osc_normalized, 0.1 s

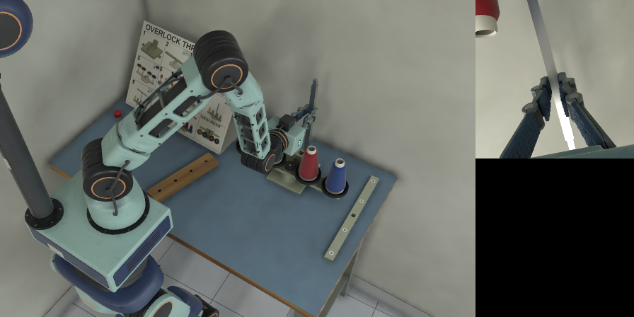R 582 -215 1014, 97 1 -24, -1 100 1, 13. Base. Camera -438 -670 2083, 54 37 -75, 56 -83 -1

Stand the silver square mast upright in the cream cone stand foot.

[-0.003, 0.020, -0.011, 0.000, 0.000, 0.000, 1.00, 0.000, 0.000, 0.000]
